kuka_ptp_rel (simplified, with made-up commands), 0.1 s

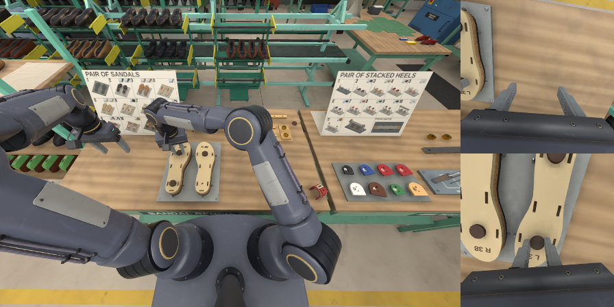R joints -42 69 18 55 -30 77 48, 431 230 67, 0 0 -100, -26 97 0, 25. L joints 10 9 -18 94 -16 68 -21, 382 440 147, 0 0 -100, -5 100 0, 76. Torso joints 505. Base. Head 0 56. Camera 44 2 626, 56 0 -83, 0 -100 0

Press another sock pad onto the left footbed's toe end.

R: PTP_REL {A1 0.07, A2 0.09, A3 -0.06, A4 0.28, A5 -0.04, A6 -0.36, A7 0.07}
R: GRIP(0.3)
